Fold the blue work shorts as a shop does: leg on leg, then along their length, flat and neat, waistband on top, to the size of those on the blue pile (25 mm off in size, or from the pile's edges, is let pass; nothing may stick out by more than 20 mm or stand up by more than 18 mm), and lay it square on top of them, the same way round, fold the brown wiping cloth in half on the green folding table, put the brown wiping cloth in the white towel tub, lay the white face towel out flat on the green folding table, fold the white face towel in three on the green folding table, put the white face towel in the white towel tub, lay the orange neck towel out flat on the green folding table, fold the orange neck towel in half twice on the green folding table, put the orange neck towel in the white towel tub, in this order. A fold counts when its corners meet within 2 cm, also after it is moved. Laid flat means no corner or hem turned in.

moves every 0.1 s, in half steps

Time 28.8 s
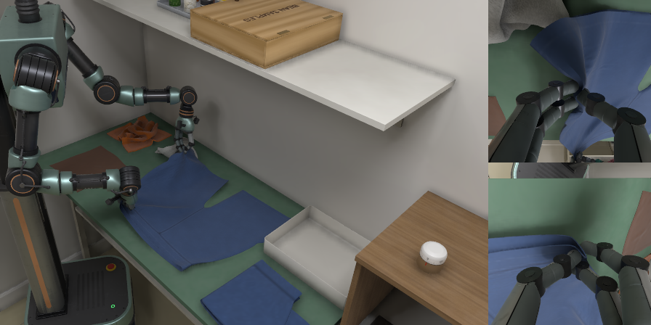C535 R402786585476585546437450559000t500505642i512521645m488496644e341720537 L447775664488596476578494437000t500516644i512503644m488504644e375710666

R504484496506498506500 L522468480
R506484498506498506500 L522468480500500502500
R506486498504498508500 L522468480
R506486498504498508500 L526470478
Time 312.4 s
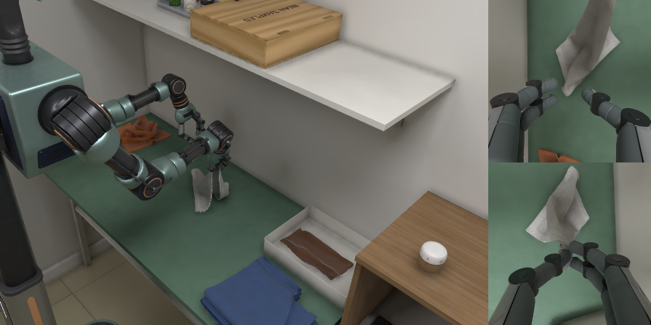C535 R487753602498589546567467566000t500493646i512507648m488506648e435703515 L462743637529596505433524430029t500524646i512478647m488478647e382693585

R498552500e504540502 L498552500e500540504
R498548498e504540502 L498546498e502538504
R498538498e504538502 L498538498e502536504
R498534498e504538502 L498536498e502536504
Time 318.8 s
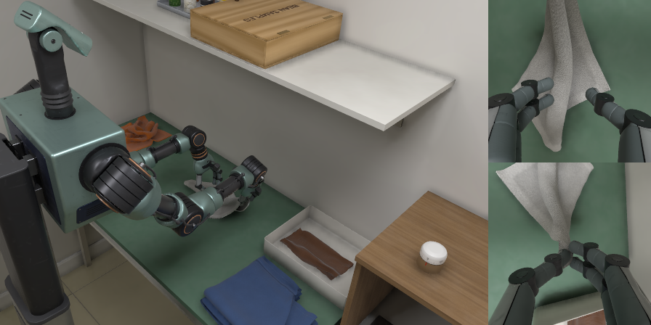C535 R515773584498589546568468566000t500493646i512507648m488506648e464717496 L480780607526597501436518425039t500529646i512473647m488473647e400724557

L472534477496492506500
L472534477496492508500
L474534476496492510500
L474534476496492510500
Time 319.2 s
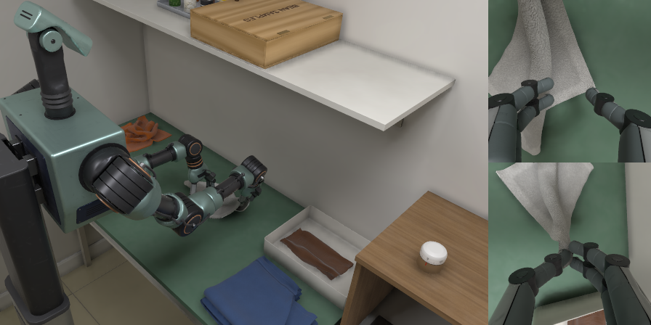C535 R515773584498589546568467566000t500493646i512507648m488506648e464717496 L473789602520598499441511420039t500529646i512473647m488473647e398726554

L476532476496492508500
L480528478496492506500
L486520482496494504500
L488514488498498504500
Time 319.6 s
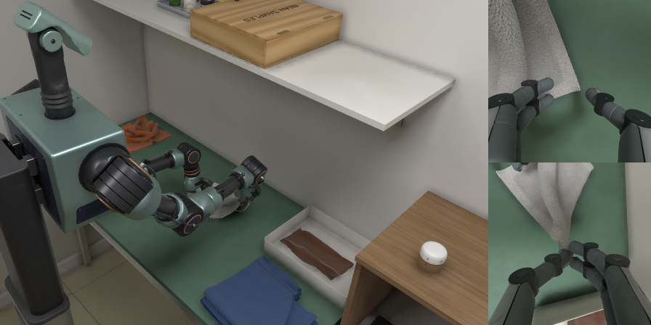C535 R515773584498589546568467566000t500493646i512507648m488506648e464717496 L469795597515599497445506417039t500529646i512473647m488473647e396728551

L492506492
hold
hold
hold
L500500500
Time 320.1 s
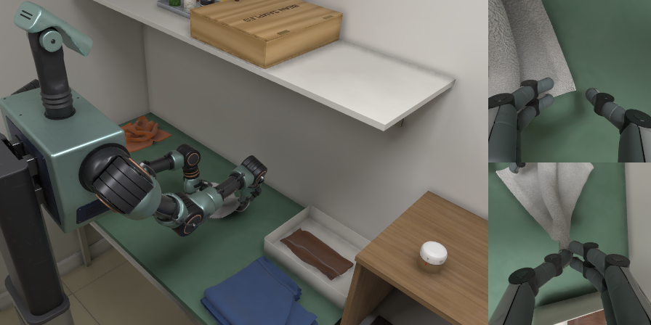C535 R515773584498589546568467566000t500493646i512507648m488506648e464717496 L468796596514599497445505417039t500529646i512473647m488473647e396728551

L500504500
L500510500
L500514500500498502500
L500518500
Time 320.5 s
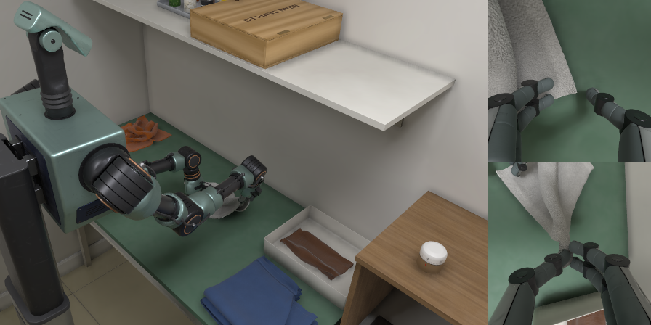C535 R515773584498589546568467566000t500493646i512507648m488506648e464717496 L468799597513599497445505416039t500529646i512473647m488473647e397727552

L502518500502500500500
L502518500
L500516498
L500510498
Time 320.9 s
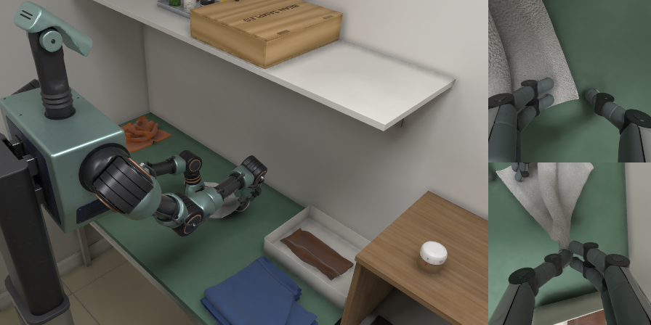C535 R515773584498589546568467566000t500493646i512507648m488506648e464717496 L469803597513599498445505417039t500529646i512473647m488473647e398727553

L500506498500500502500
hold
Lm500499500
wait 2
Lt500495500i500505500m500504501
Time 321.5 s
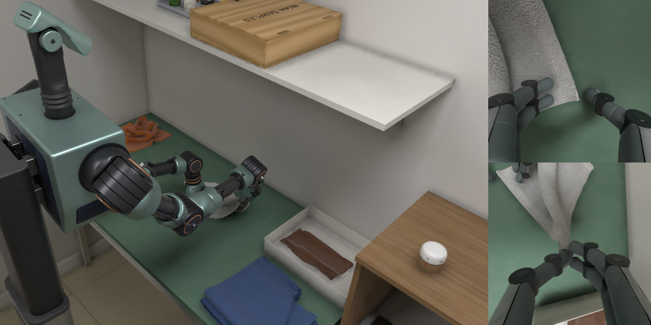C535 R515773584498589546568467566000t500493646i512507648m488506648e464717496 L469804597512599498445505417039t500529645i512473647m488473646e399726553

hold
Lt500495500i500505500
Lt500495500i500505500m500506500
L498502496500500500500t500495500i500505500m500506500
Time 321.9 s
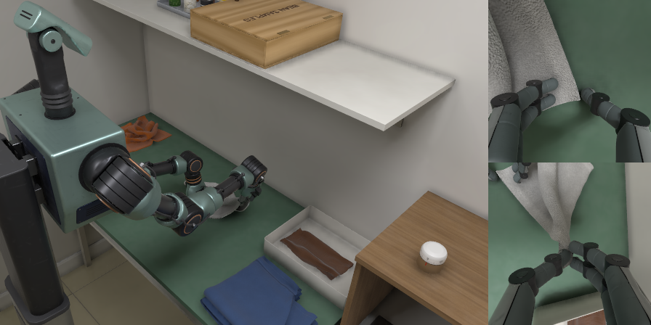C535 R515773584498589546568468566000t500493646i512507648m488506648e464717496 L469804597512599498445505417029t500522646i512479647m488475647e399726553

Lt500495500i500505500m500507499
Lt500495500i500505500m500507499
Lt500495500i500505500m500502499
Lt500495500i500505500
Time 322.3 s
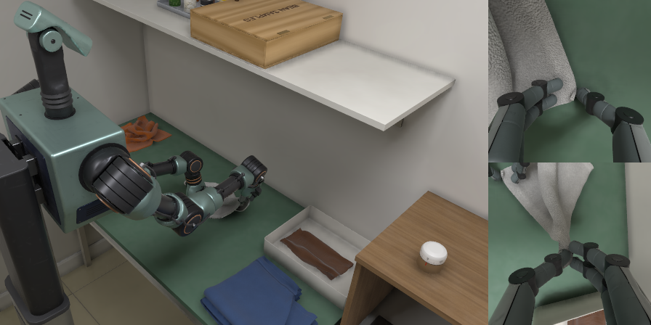C535 R515773584498589546568467566000t500493646i512507648m488506648e464717496 L469804598513599499445506417019t500516645i512484647m488476647e399726553

Lt500495500i500506500
Lt500495500i500506500m500501500
Lt500495500i500506500m500501500
Lt500495500i500506500
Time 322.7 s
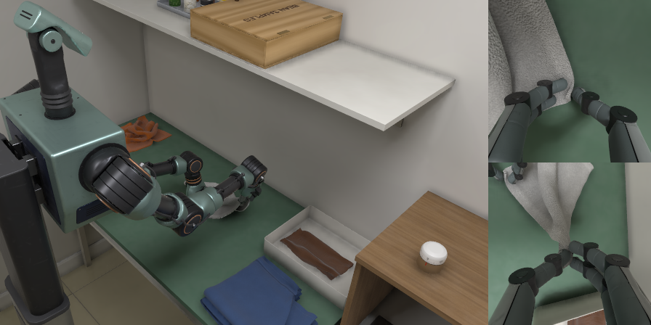C535 R515773584498589546568467566000t500493646i512507648m488506648e464717496 L469804597513599499445506417011t500511646i512490647m488476647e399726553

Lt500495500i500506499
Lt500495500i500507499m500501500
Lt500495500i500507499
Lt500494500i500507499
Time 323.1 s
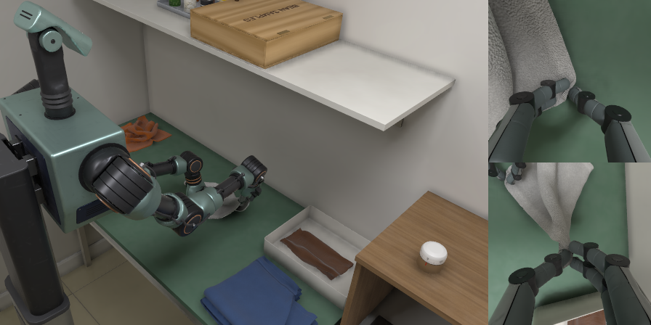C535 R515773584498589546568467566000t500493646i512507648m488506648e464717496 L469804597513599499445506417006t500507647i512492648m488476647e399726553

Lt500495498i500506497m500504499
Lt500487493i500512494m500510497
Lt500481489i500518491m500516495
L498502498t500480488i500520490m500517495
L498500500t500482490
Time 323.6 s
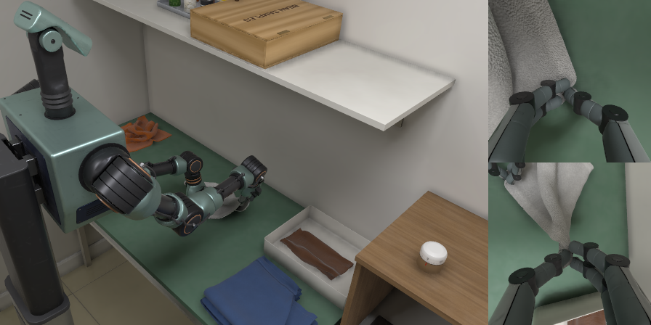C535 R515773584498589546568468566000t500493646i512507648m488506648e464717496 L469804597512599498445505417000t500499643i512495647m488486644e399726553

L500500502t500487492i500516492m500507498
L500500502
L502500504i500515493
L502500506i500515493
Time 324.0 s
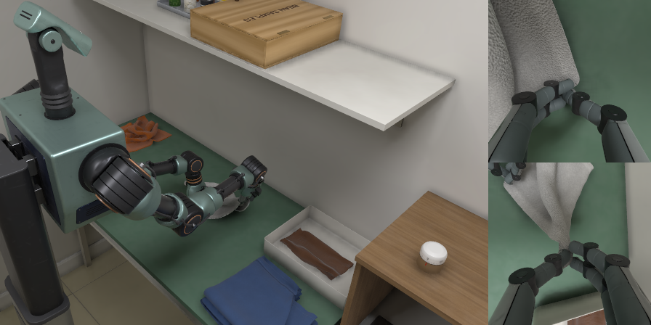C535 R515773583498589546568467566000t500493646i512507648m488506648e464717496 L470804598512599498445505417000t500499643i512497646m488488643e399725554

L502498506
L502500506t500486492
L502500504
L502498504i500515493m500505499
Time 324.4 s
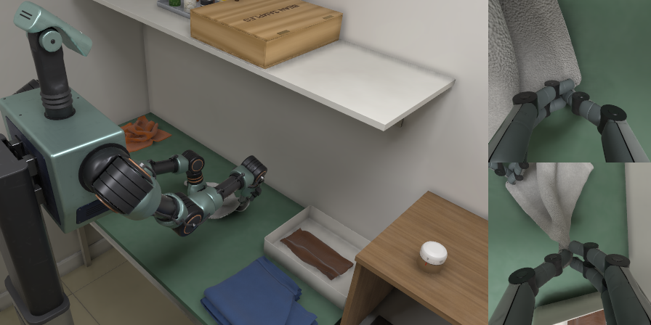C535 R515773584498589546568467566000t500493646i512507648m488506648e464717496 L471804599512599498445505417000t500497642i512498646m488489643e400725556

L502500506
L500500506m500504499
L500498504t500488493i500514493
L502498504m500504498
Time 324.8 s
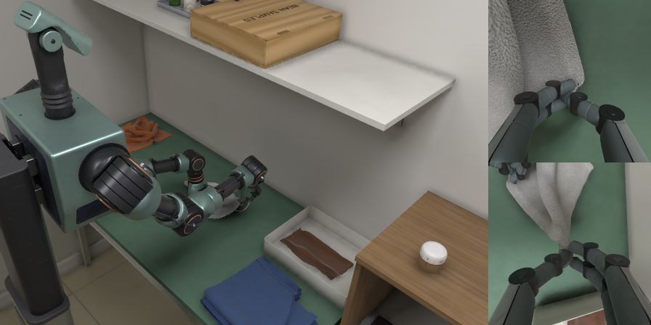C535 R515773584498589546568467566000t500493646i512507648m488506648e464717496 L471804600512599498445505417000t500496642i512499646m488490643e401724557

hold
L500498502
hold
hold
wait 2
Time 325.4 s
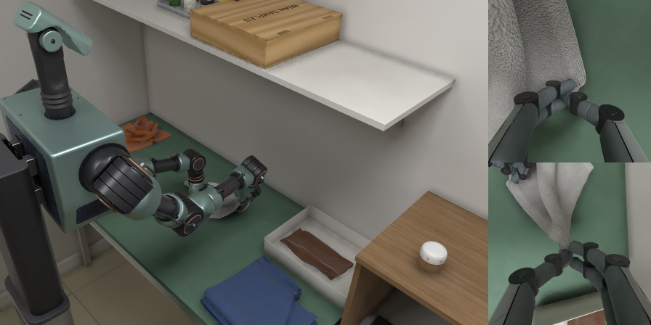C535 R515773584498589546568467566000t500493646i512507648m488506648e464717496 L471804601512599498445505417000t500496642i512499646m488490643e401723558

L498496500500500498500
L500492500500502498500
L500488502500504496500i500515493
L500482502500504494500
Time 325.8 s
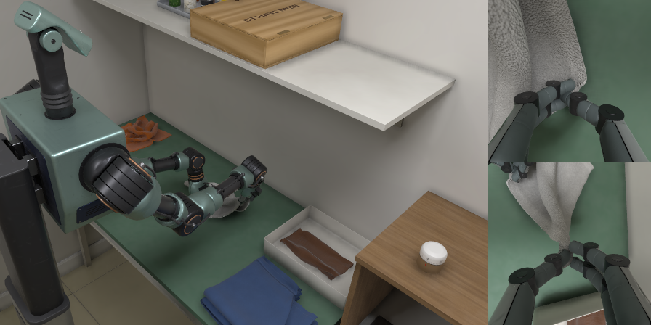C535 R515773584498589546568468566000t500493646i512507648m488506648e464717496 L472803601514599498444506418000t500496642i512499646m488490643e401724557

L496480502500504494500
L498476504500504494500m500505498
L500476504498504494500
L500476504498504494500
